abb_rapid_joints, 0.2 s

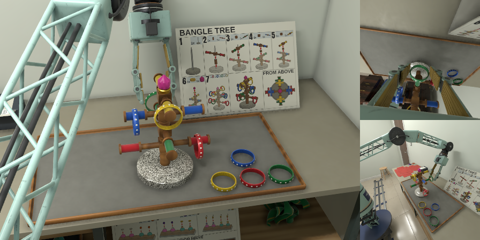R joints 18 68 42 -10 99 -18, 875 -339 960, -52 0 -85, 0 -100 0, 71. Torso joints 144. Camera -222 -197 1642, 80 -16 -57, -19 -98 1
MoveAbsJ [18.4,68.2,42.3,-9.5,99.5,-17.6], vmax, fine, tool0;
g_MoveTo 71.0;
Set_torso [144.4];

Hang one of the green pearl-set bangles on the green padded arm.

MoveAbsJ [18.6,66.8,45.8,-9.5,97.5,-17.5], vmax, fine, tool0;
g_MoveTo 61.5;
